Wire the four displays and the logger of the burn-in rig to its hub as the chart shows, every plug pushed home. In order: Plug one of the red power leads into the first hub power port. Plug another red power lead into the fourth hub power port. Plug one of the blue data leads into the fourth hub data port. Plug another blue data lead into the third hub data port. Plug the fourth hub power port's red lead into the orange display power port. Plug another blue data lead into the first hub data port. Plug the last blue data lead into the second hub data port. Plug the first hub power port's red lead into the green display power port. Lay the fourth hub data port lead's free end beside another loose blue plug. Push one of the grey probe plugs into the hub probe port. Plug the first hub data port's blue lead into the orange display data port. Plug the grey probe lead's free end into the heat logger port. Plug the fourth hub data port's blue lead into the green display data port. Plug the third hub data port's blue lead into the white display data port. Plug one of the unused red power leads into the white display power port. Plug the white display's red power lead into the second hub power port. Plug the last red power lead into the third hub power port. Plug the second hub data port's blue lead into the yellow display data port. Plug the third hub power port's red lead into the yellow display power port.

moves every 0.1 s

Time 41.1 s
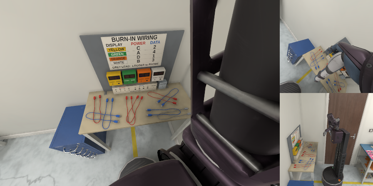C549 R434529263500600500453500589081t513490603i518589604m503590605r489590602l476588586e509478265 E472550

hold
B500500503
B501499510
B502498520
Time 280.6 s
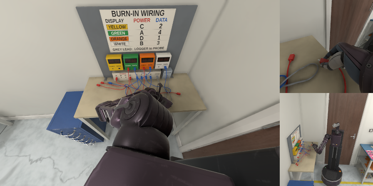C552 R552641340547577544568500427004t513527605i514550606m506537552r491536547l482535543e458604304 E422552

R481477513500480500500
R487472516500480500500
R489469518500480500500
R490469520500480500500t503515495i502485495
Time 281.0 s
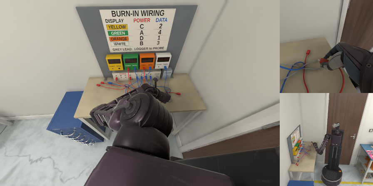C552 R546630348532577555586500449004t513527605i514550606m506537552r491536547l482535543e454603299 E422552

R492472528500481500500t503518494i502483494
R494474537500481499500t503520493i503481493
R495478545501481500500t502517494i503483493e519507517
R496481549501480500500t502519493i503480492
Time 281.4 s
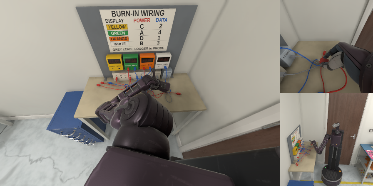C552 R543620364516577562597500474004t513527605i514550606m506537552r491536547l482535543e459605303 E422552

R496482551500480500500t503521492i502478491
R496484551500481500500t503523491i503476490
R496484552501481500500t504525490i503474488
R496485551501481500500
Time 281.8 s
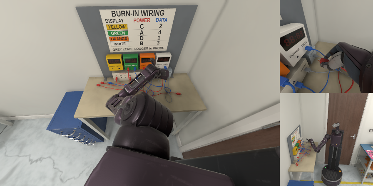C552 R541613386499577564600499502004t513528605i513550606m506537552r491536547l482535543e469605314 E422552

R496492544501484501500i505475488
R497500535501489501500
R498507524501494500500
R499511513
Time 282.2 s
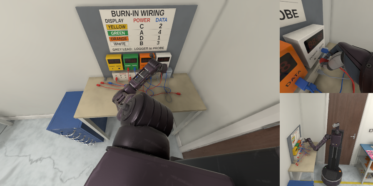C552 R539614400490577563599500516004t514527605i513550606m506537552r491536547l482535543e476603321 E422552

R500508505
Rt501519493i503481493
R500500499t501514496i502487496
hold
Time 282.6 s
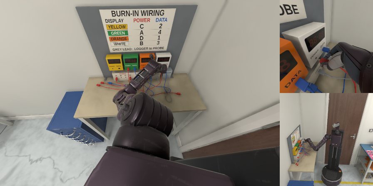C552 R539615401490576564599500516004t514527605i513551607m506537552r491536547l482535543e477604321 E422552

Rt501513496
Ri503485495
hold
R500499498
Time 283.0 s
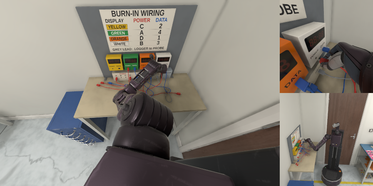C552 R539615401490576564599500516004t513527605i514551607m506537552r491536547l482535543e477604321 E422552

hold
R500500499
Re504502500
hold
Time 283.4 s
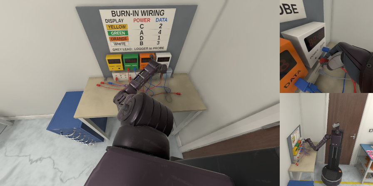C552 R539616401490576564599500516004t513527605i514551607m506537552r491536547l482535543e477604321 E422552

hold
hold
hold
R499498499499505500500
R499498499498509500500
